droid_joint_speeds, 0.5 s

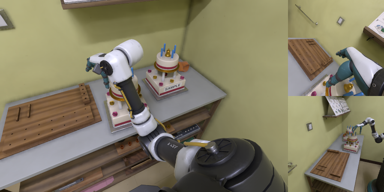R joints 34 11 122 23 -97 4, 541 -222 368, 33 14 -93, 92 18 35, 96, tips 15 -13 123, 21 103 125, 3 106 125, -13 107 122, -28 104 102. Torso joints 451. Base. Head -41 44. Camera 54 -58 717, 54 -47 -70, -66 -76 0

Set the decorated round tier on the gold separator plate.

done
